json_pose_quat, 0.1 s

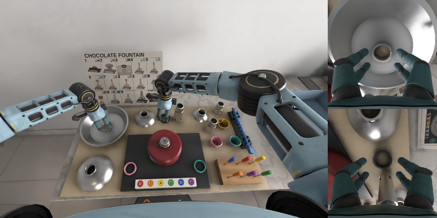R 518 -26 69, 0 0 -100, 96 -27 0, 66, tips 19 -41 131, 19 41 131, -19 41 131, -19 -41 131. L 479 289 57, 0 0 -100, 88 48 0, 58, tips 19 37 131, 19 -37 131, -19 -37 131, -19 37 131. Base. Head -3 54. Camera 128 -2 645, 59 -3 -81, -5 -100 0
{"right": {"position": [0.518, -0.026, 0.069], "rotation": [0.002, -0.797, -0.604, 0.000], "gripper": 0.066, "thumb": [0.019, -0.041, 0.131], "index": [0.019, 0.041, 0.131], "middle": [-0.019, 0.041, 0.131], "ring": [-0.019, -0.041, 0.131]}, "left": {"position": [0.479, 0.289, 0.057], "rotation": [0.000, -0.508, -0.861, -0.001], "gripper": 0.058, "thumb": [0.019, 0.037, 0.131], "index": [0.019, -0.037, 0.131], "middle": [-0.019, -0.037, 0.131], "ring": [-0.019, 0.037, 0.131]}, "base": [0.000, 0.000, 0.000], "head": [-0.047, 0.941]}

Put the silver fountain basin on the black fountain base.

{"left": {"position": [0.479, 0.287, 0.049], "rotation": [0.000, -0.508, -0.861, -0.002]}, "head": [-0.049, 0.941]}
